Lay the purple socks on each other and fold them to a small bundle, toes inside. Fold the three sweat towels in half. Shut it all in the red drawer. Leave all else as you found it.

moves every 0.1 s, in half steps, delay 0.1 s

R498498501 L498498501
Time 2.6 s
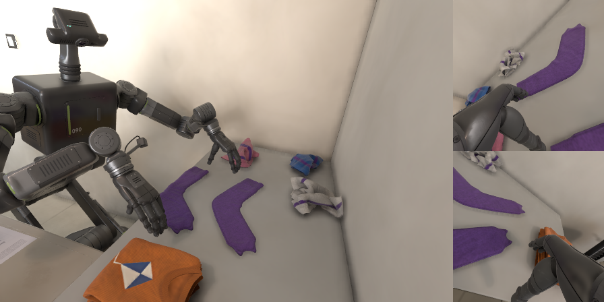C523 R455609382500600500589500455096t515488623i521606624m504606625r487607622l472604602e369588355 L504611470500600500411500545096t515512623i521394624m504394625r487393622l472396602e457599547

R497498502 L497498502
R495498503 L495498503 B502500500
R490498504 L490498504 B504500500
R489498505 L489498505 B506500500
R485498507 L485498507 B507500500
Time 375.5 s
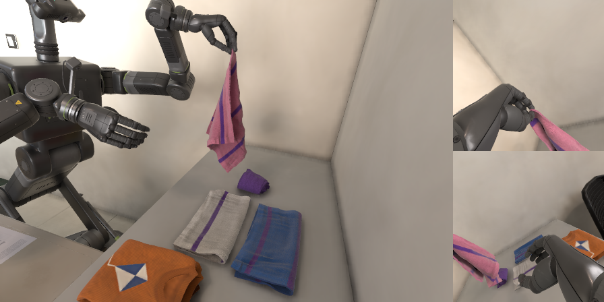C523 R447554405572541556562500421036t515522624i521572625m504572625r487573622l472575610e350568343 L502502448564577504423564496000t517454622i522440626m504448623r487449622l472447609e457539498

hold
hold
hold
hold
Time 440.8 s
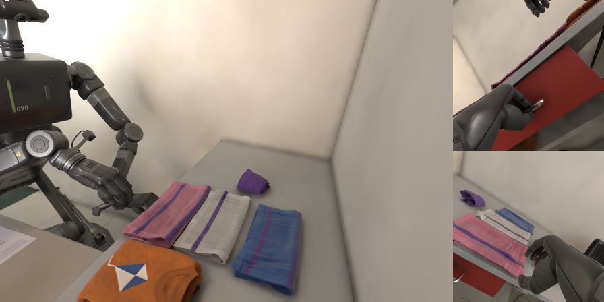C523 R436601389536593503590466471040t515520624i521574625m504575625r487575622l473577609e325594375 L449651432575561477442579519000t515455623i520447625m503451624r488446621l472441610e395605519

L479492508
L473492508
L466490511
L462490512498500501500
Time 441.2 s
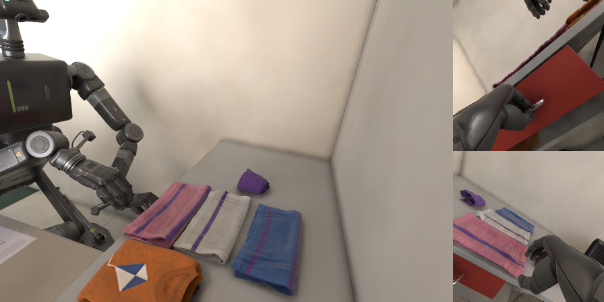C523 R436601389536593503590466471040t515520624i521574625m504575625r487575622l473577609e325594375 L446651433575562477441579519000t515454623i520447625m503451624r488446621l472441610e394606520

L462490512
L464490512
L466492511
L464490512
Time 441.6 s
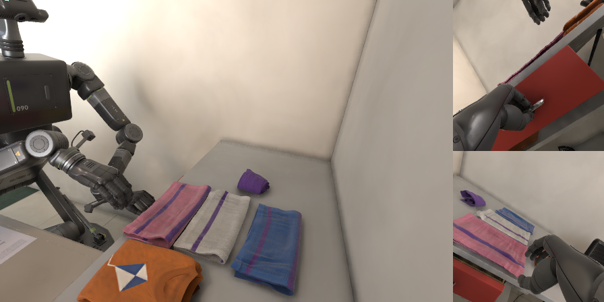C523 R436601389536593503590466471040t515520624i521574625m504575625r487575622l473577609e325594375 L439651435575562477441578520000t515454623i520447625m503451624r488446621l472441610e392608523

L464490512
L462490512
L462490512
L462490512
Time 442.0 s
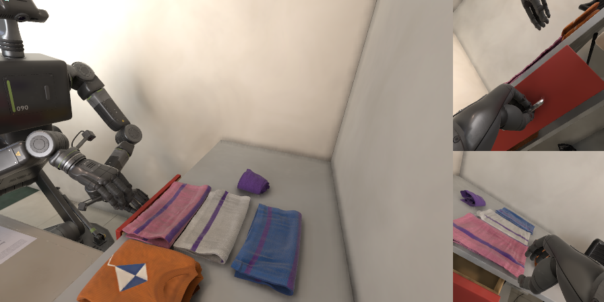C523 R436601389536593503590466471040t515520624i521574625m504575625r487575622l473577609e325594375 L432651437575562477441578520000t515454623i520447625m503451624r488446621l472441610e391610525

L464490512497500499500
L464490512
L464490512
L462490512
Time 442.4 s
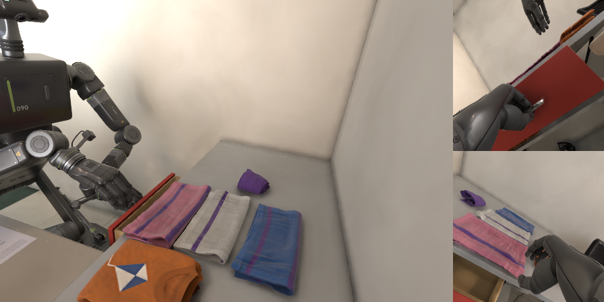C523 R436601389536593503590466471040t515520624i521574625m504575625r487575622l473577609e325594375 L426651439575562477442579520000t515454623i520447625m503451624r488446621l472441610e389611528

L461490511
L461490511
L461490511
L461490511
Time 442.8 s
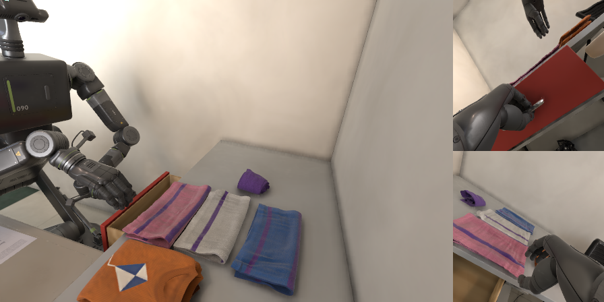C523 R436601389536593503590466471040t515520624i521574625m504575625r487575622l473577609e326594375 L419651441575562477442579520000t515454623i520447625m503451624r488446621l472441610e386613529

L461490511
L461490511
L465490509
L469490510
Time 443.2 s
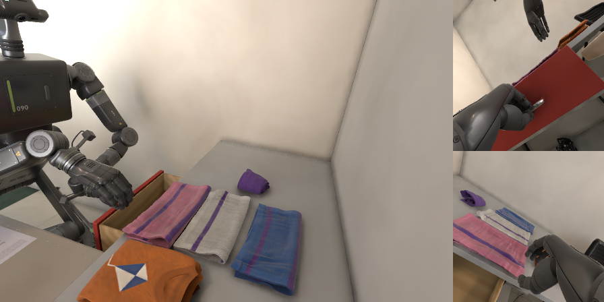C523 R436601389536593503590466471040t515520624i521574625m504575625r487575622l473577609e326594375 L412651443575562477441579520000t515454623i520447625m503451624r488446621l472441610e384615531

L473490508
L475490507
L482490505
hold
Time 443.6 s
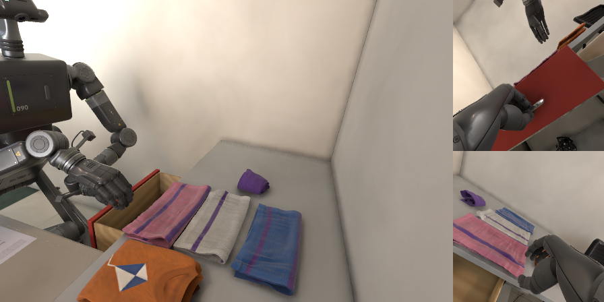C523 R436601389536593503590466471040t515520624i521574625m504575625r487575622l473577609e326594375 L409651445575562477442579520000t515454623i520447625m503451624r488446621l472441610e382616532

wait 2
L492490501
L488490502
L484490504
L482490505
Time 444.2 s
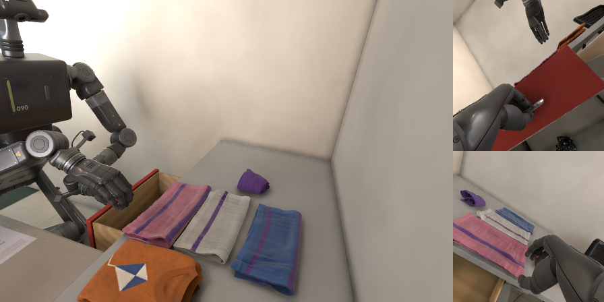C523 R436601389536593503590466471040t515520624i521574625m504575625r487575622l473577609e326594375 L408651445575562477442579520000t515454623i520447625m503451624r488446621l472441610e381616532

L482490505
L482490505
L484490504
L484490504
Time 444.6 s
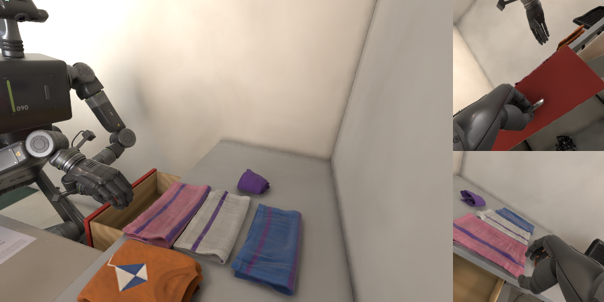C523 R436601389536593503590466471040t515520624i521574625m504575625r487575622l473577609e326594375 L405651446575562477442579520000t515454623i520447625m503451624r488446621l472441610e380617533

L482490505
L482490505
L482490505
L484490504
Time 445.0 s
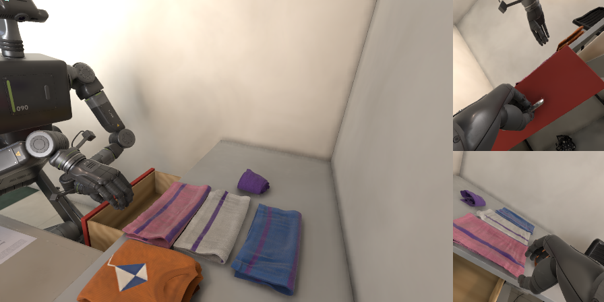C523 R436601389536593503590466471040t515520624i521574625m504575625r487575622l473577609e326594375 L403651446575562477442579520000t515454623i520447625m503451624r488446621l472441610e379617533

L484492504
L484492504
L482490505
L482490505
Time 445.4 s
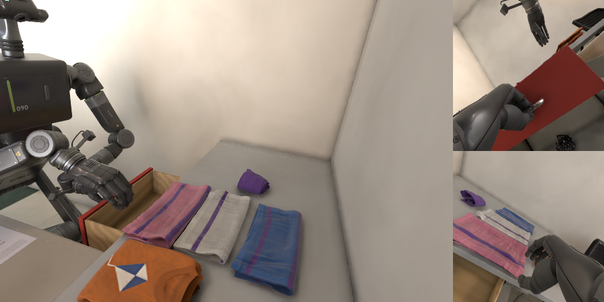C523 R436601389536593503590466471040t515520624i521574625m504575625r487575622l473577609e326594375 L400651447575562477442579520000t515454623i520447625m503451624r488446621l472441610e378618533

L484490504
L484490504
L482490505
L482490505
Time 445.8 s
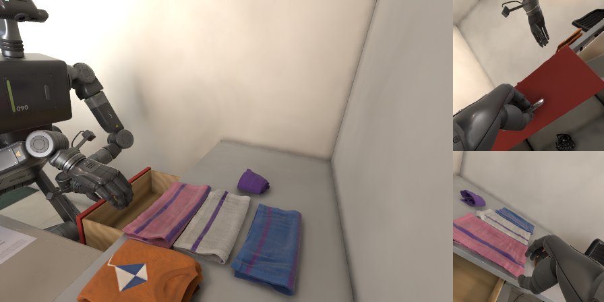C523 R436601389536593503590466471040t515520624i521574625m504575625r487575622l473577609e326594375 L398651448575562477442579520000t515454623i520447625m503451624r488446621l472441610e377618534

L482490505
L482492505
L482492505
L484490504
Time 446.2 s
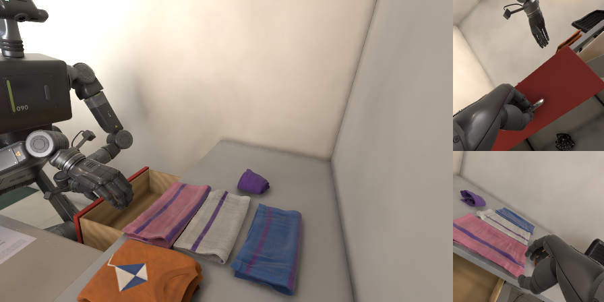C523 R436601389536593503590466471040t515520624i521574625m504575625r487575622l473577609e326594375 L395651449575562477442579520000t515454623i520447625m503451624r488446621l472441610e376619534

L484490504
L484492504
L482492505
L482490505
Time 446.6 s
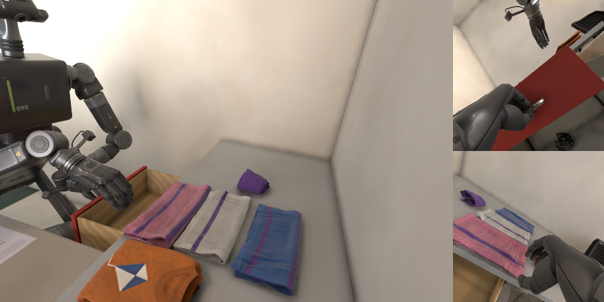C523 R436601389536593503590466471040t515520624i521574625m504575625r487575622l473577609e326594375 L393651449575562477442579520000t515454623i520447625m503451624r488446621l472441610e375619534

L482490505
L484490504
L484492504
L484492504
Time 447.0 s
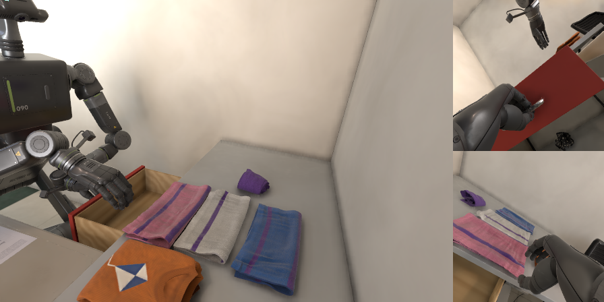C523 R436601389536593503590466471040t515520624i521574625m504575625r487575622l473577609e326594375 L391651450575562477442579520000t515454623i520447625m503451624r488446621l472441610e373620535

L482490503
L482490503
L482490505
L482492505
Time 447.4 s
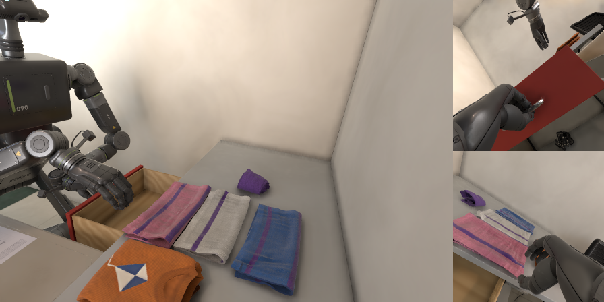C523 R436601389536593503590466471040t515520624i521574625m504575625r487575622l473577609e326594375 L388651451575562477442579520000t515454623i520447625m503451624r488446621l472441610e372621535

L482492505
L482490503
L482490503
L484490504
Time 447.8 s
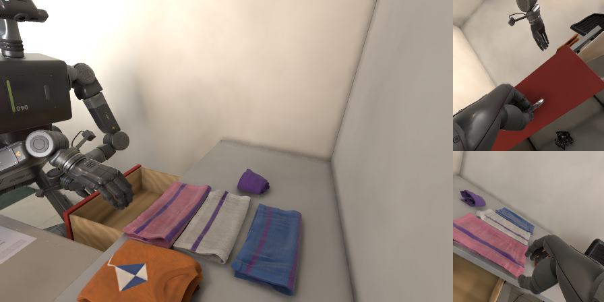C523 R436601389536593503590466471040t515520624i521574625m504575625r487575622l473577609e326594375 L386651452575562477442579520000t515454623i520447625m503451624r488446621l472441610e371621535

L484492504
L482492505
L482492503
L482490503
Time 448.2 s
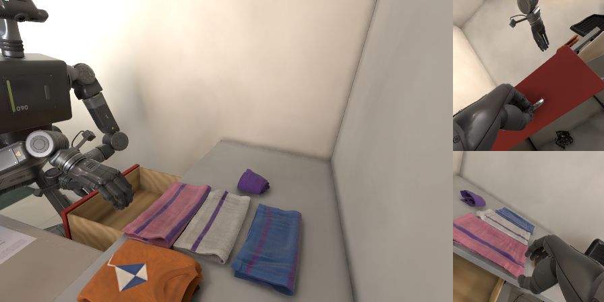C523 R436601389536593503590466471040t515520624i521574625m504575625r487575622l473577609e326594375 L384651452575562477442579520000t515454623i520447625m503451624r488446621l472441610e369622536

L484490504
L482490505
L482492503
L482492503
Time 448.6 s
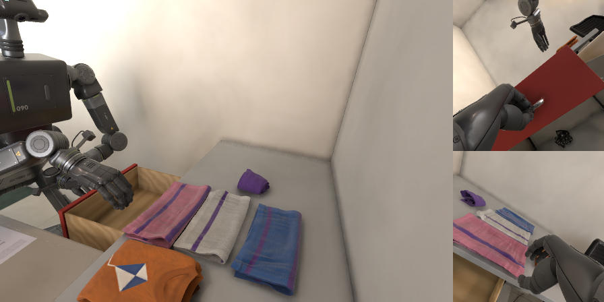C523 R436601389536593503590466471040t515520624i521574625m504575625r487575622l473577609e326594375 L381651453575562477442579520000t515454623i520447625m503451624r488446621l472441610e368622536

L484490504
L482490505
L482492503
L482492503
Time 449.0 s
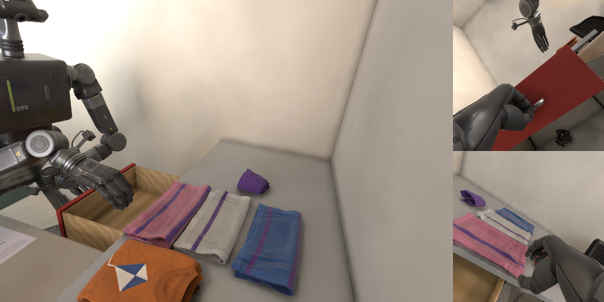C523 R436601389536593503590466471040t515520624i521574625m504575625r487575622l473577609e326594375 L379651454575562477442579520000t515454623i520447625m503451624r488446621l472441610e367623536

L484490504
L484490504
L482492503
L482492503
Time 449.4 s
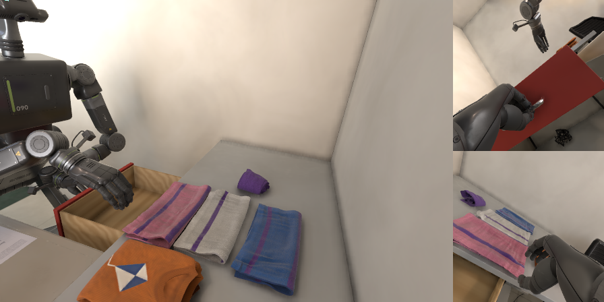C523 R436601389536593503590466471040t515520624i521574625m504575625r487575622l473577609e326594375 L377651455575562477442579520000t515454623i520447625m503452624r488446621l472441610e365623536

L482490505
L482490505
L484492502
L484492502
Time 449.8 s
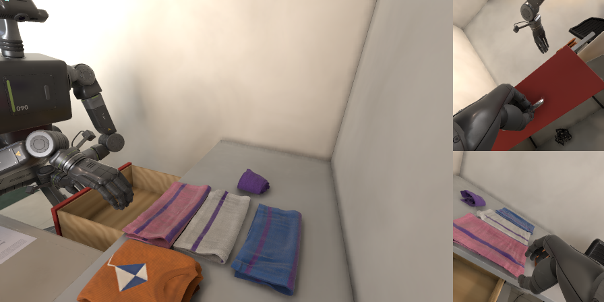C523 R436601389536593503590466471040t515520624i521574625m504575625r487575622l473577609e326594375 L374651455575562477442579520000t515454623i520447625m503452624r488446621l472441610e364623537

L482490505
L482490503
L482492503
L482492503
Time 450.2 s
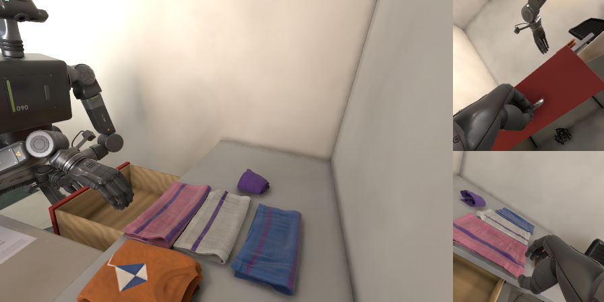C523 R436601389536593503590466471040t515520624i521574625m504575625r487575622l473577609e326594375 L372651456575562477442579520000t515454623i520447625m503452624r488446621l472441610e363624537

L482490505
hold
L492492501
hold
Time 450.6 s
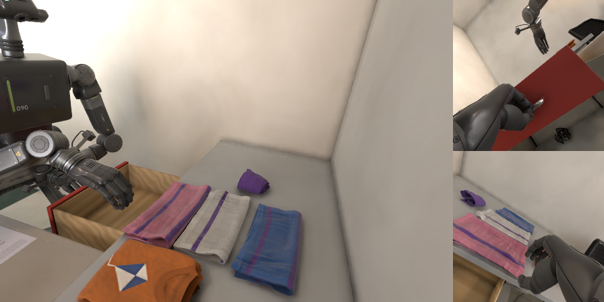C523 R436601389536593503590466471040t515520624i521574625m504575625r487575622l473577609e326594375 L370651457575562477442579520000t515454623i520447625m503452624r488446621l472441610e362624537

hold
L498498501500500500500
hold
hold
hold
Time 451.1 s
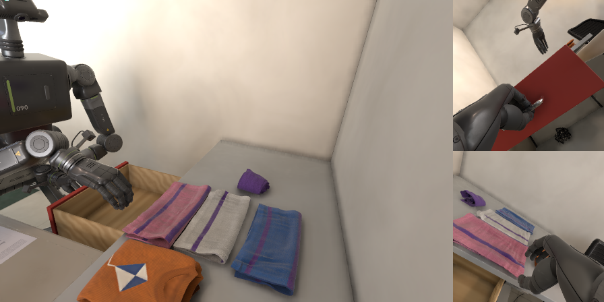C523 R436601389536593503590466471040t515520624i521574625m504575625r487575622l473577609e326594375 L370652457575562477442579521000t515453623i520447625m503452623r488447621l471441610e362624537

hold
L498498501500500500500
hold
hold
Lt506466477r500503499
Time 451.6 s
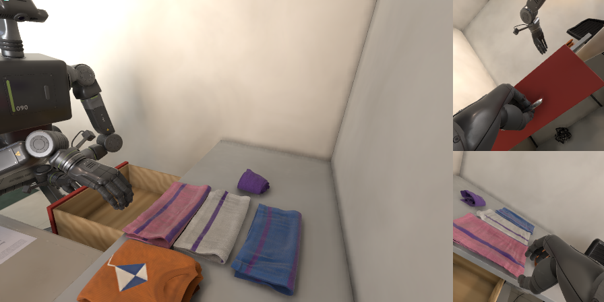C523 R436601389536593503590466471040t515520624i521574625m504575625r487575622l473577609e326594375 L370652457575562478442578522000t514452622i520446625m503452623r488447621l471441610e362624537

Lt503477487i500513494m501505498r500502499l501503499
Lt500496497i501502500m500501500r500501500l500501500
Lt499503499i500497501m499499500r500499500l500499500
Lt499504500i499496501m499498500r500498500l500499500
Lt499504500i500497500m499497500r500497500l500498500
Lt499504500i500497500m499497500r500497500l500497500
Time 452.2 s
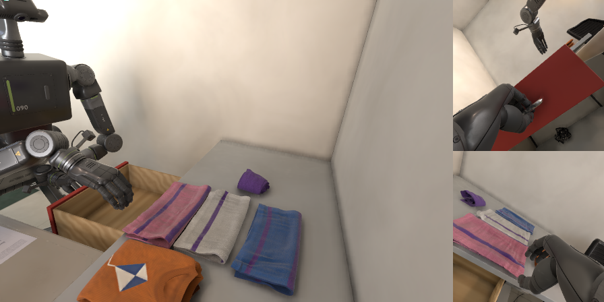C523 R436601389536593503590466471040t515520624i521574625m504575625r487575622l473577609e326594375 L370652457575562477442578522000t515456622i521443626m502450624r488446621l472439610e362624537

Lt499509501i500494500m499491501r500494500l501497499
L501498502t499515501i500489500m500484501r500488500l501493499
Lt500516502i500489500m500486501r500491500l501492499
Li500494500m500489501r500493500
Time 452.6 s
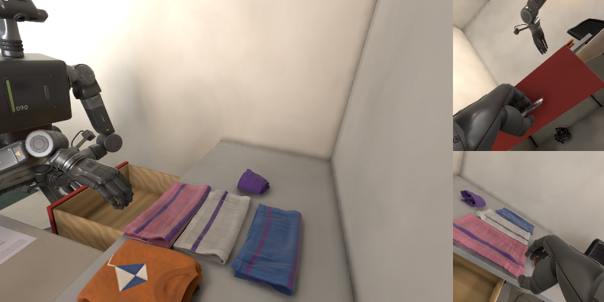C523 R436601389536593503590466471040t515520624i521574625m504575625r487575622l473577609e326594375 L370652457575562477442578521015t513467623i521435626m502439624r488436621l473434609e362624537

Lt501506501r500497501l500497500
Lm500498501
Lm501499500
Lt501499500i500501499m501500500
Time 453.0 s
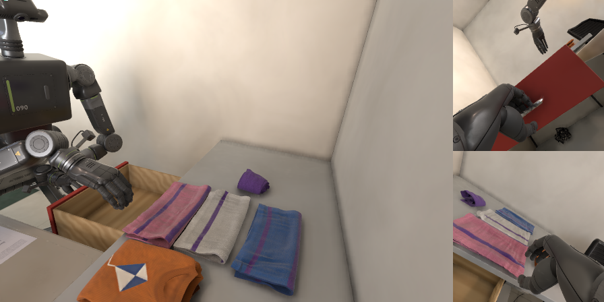C523 R436601389536593503590466471040t515520624i521574625m504575625r487575622l473577609e326594375 L370652457575562477442578521028t515475624i521432625m503432625r488432622l473429609e362624537

Lm502500500
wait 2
L490492502496500500500
L480484503494498500500e479504506
L476484505494498500500e472506511
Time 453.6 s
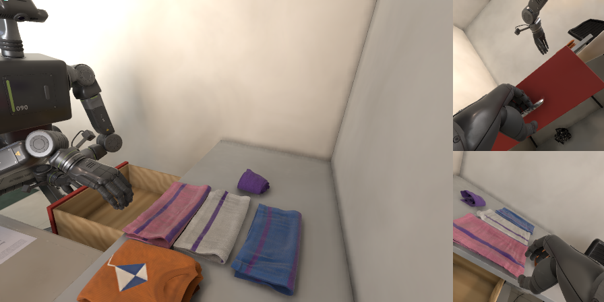C523 R436601389536593503590466471040t515520624i521574625m504575625r487575622l473577609e326594375 L369650457575561476442579519028t515474624i521432625m504432625r488432622l473429609e361624538

L481486505496500500500e473506514
L487488505497502497500e480504514
L490488506e482502515
L491486505497502497500e486500514
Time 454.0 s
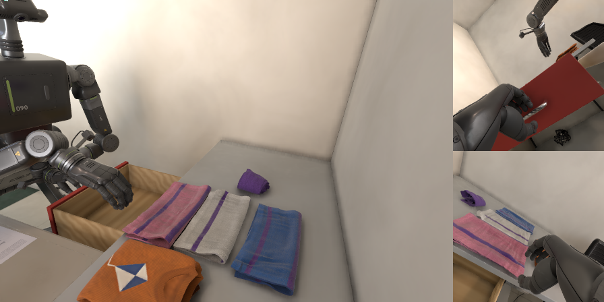C523 R436601389536593503590466471040t515520624i521574625m504575625r487575622l473577609e326594375 L365648458576560475443580518027t515474624i521432625m504432625r488432622l473429609e356625540

L491484505497504497500e489500517
L496482506496506495500e495498521
L498480507498510494500e499496526
L499478509497510493500e503494529
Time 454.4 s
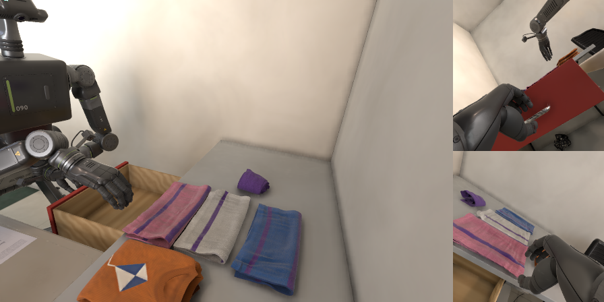C523 R436601389536593503590466471040t515520624i521574625m504575625r487575622l473577609e326594375 L364645458576557470446582519027t515474624i521432625m504432625r488432622l473429609e354625544

L502476510496512491500e507492529
L504478511494512490500
L507480512494514490500
L509482514494516490500
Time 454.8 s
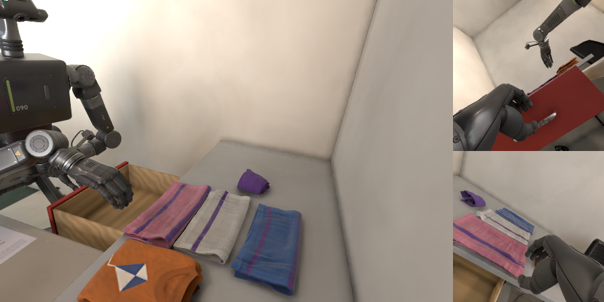C523 R436601389536593503590466471040t515520624i521574625m504575625r487575622l473577609e326594375 L365640460577551462453586520027t515474624i521432625m504432625r488432622l473429609e357623550

L515482516494516490500
L516480515493516488500
L516478515493516488500
L516476513494516490500
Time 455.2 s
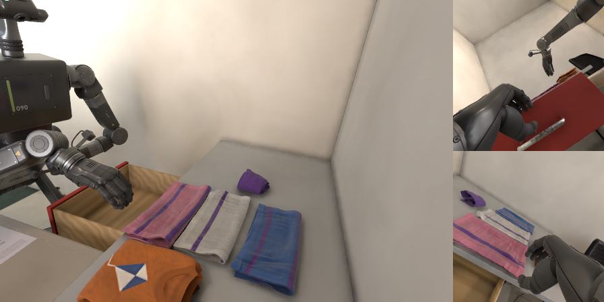C523 R436601389536593503590466471040t515520624i521574625m504575625r487575622l473577609e326594375 L368636463576543451462590521027t515474624i521432625m504432625r488432622l473429609e365619556

L520470512495514491500
L523462509496512495500
L524458506497510497500
L525456503497508497500
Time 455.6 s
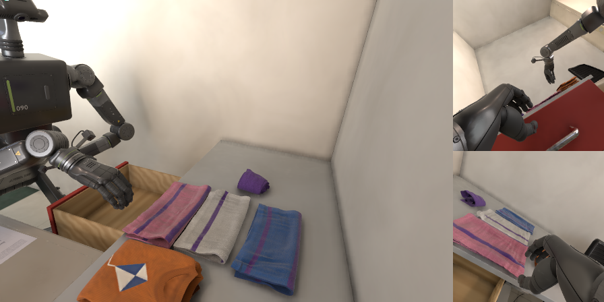C523 R436601389536593503590466471040t515520624i521574625m504575625r487575622l473577609e326594375 L372629464573539444468592522027t515474624i521432625m504432625r488432622l473429609e371614561

L528454500499508496500e538474515
L531456497500508500500
L533460492501506504500t500501501r500499500
L541466484504500511500
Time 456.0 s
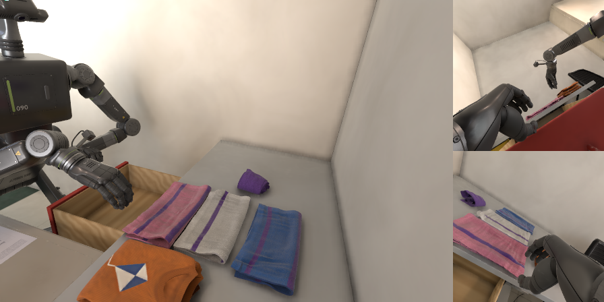C523 R436601389536593503590466471040t515520624i521574625m504575625r487575622l473577609e326594375 L378621463570539440469592523028t515474624i521432625m504432625r488431622l473429609e378609564

L543470479508496514500
L530480484506496510500
hold
L500496500
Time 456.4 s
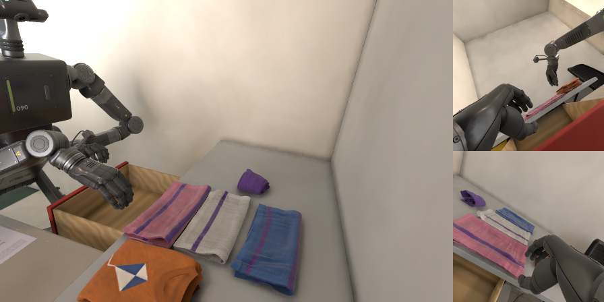C523 R436601389536593503590466471040t515520624i521574625m504575625r487575622l473577609e326594375 L384617460568546443462589526029t515475625i521432625m504432625r488431622l473429609e381608563

hold
hold
L529490487505498507500i500499501m500499500l500499500
L556480472509496514500t500501500r500499500e531488482
L574472463511494517500i500499500e541484474
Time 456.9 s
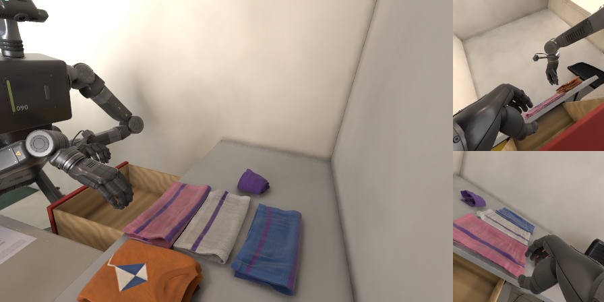C523 R436601389536593503590466471040t515520624i521574625m504575625r487575622l473577609e326594375 L390616458567551445458586528029t515475625i521431626m504431626r488430622l473428609e384607562

L574472463510494520500i500499500m500499500l500499500e540484470
L572472464510494520500e539482468
L568474465509494518500t500501500m500499500r500499500l500499500e538482466
L564476467509496518500
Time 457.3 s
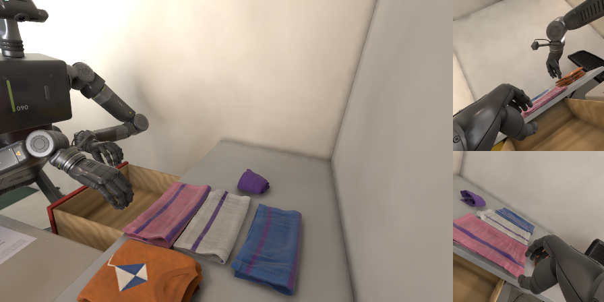C523 R436601389536593503590466471040t515520624i521574625m504575625r487575622l473577609e326594375 L404611451561563452446578532031t515476625i521430626m504430626r487430622l473428609e391604555

L563478468510496520500i500499500m500499500l500499500
L559478469508496521500
L557478470506496521500t500501500r500499500e534478466
L553478471505496519500e535474467
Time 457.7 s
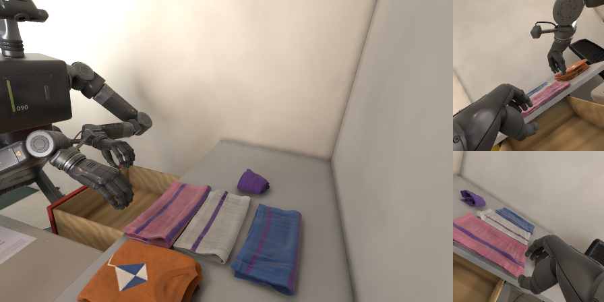C523 R436601389536593503590466471040t515520624i521574625m504575625r487575622l473577609e326594375 L416608444553573457434567534033t515477625i521429626m504429626r487429622l473427609e398600549

L554480473505496519500i500499500m500499500l499499500e533474468
L551480472505496519500e526476468
L549482473505496519500t501501500e525478469
L546482474505496518500l500499500e525476469
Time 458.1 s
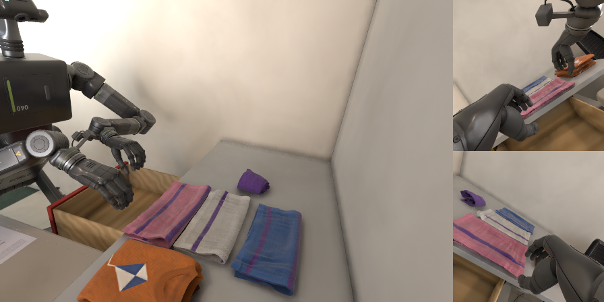C523 R436601389536593503590466471040t515520624i521574625m504575625r487575622l473577609e326594375 L427605439543581461425556535034t515478625i522428626m504428626r487428622l472426609e404595542

L544484475505496518500m500499500r500499500
L545482477505498518500
L543484477504498516500t500501500i499499500
L539486479504498516500
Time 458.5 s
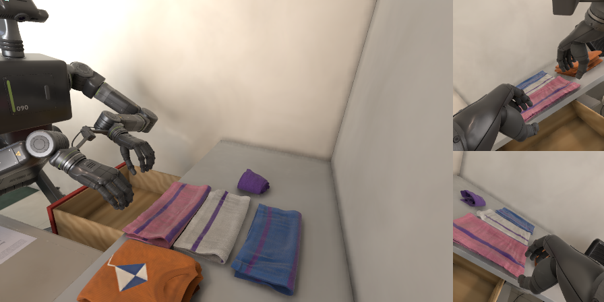C523 R436601389536593503590466471040t515520624i521574625m504575625r487575622l473577609e326594375 L436602434534587465418546535036t515478625i521428626m504427626r487427622l472425609e408590536

L536486478504496516500
L535486478503496514500
L533488481502498512500r500499500l500499500
L531488482502498512500
